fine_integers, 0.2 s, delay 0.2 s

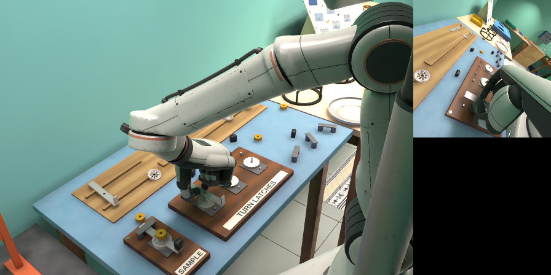R 405 195 50, 0 0 -100, 33 -94 0, 3, tips 24 48 155, 26 80 157, 9 64 90, -14 60 80, -31 60 72. Base. Camera -288 490 736, 75 -34 -57, -44 -90 -4
40492,19509,5045,-30950,-5245,-36,251,2404,4845,15501,2615,8050,15685,899,6402,8951,-1443,6028,7995,-3121,5963,7240,0,0,0

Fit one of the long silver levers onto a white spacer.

40585,19423,4784,-30912,-5511,-17,15,2568,5994,14999,2715,7150,15285,899,6402,8851,-1475,6065,7983,-3058,5962,7220,-2,-5,0
